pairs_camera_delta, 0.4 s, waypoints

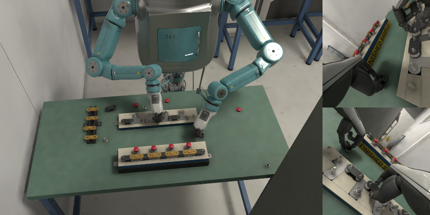R -13 50 1423, 2 64 77, 7 76 -64, 4, tips 15 34 124, 16 60 125, 6 45 63. L 170 116 1393, 0 63 78, 52 -66 54, 3, tips 15 -34 124, 16 -61 125, 6 -44 67. Base. Camera 1170, -1 -63 -78

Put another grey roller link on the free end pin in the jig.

R: position x=+0 y=+0 z=+0 grip=+3 thumb thumb_x=+0 thumb_y=-3 thumb_z=+0 index index_x=+0 index_y=+2 index_z=+0 middle middle_x=+0 middle_y=+0 middle_z=+0 | L: position x=-2 y=-14 z=-12 rotation rx=+0.0 ry=-0.9 rz=-1.2 grip=-3 thumb thumb_x=+1 thumb_y=-9 thumb_z=-3 index index_x=+1 index_y=+9 index_z=-3 middle middle_x=+0 middle_y=+0 middle_z=-4
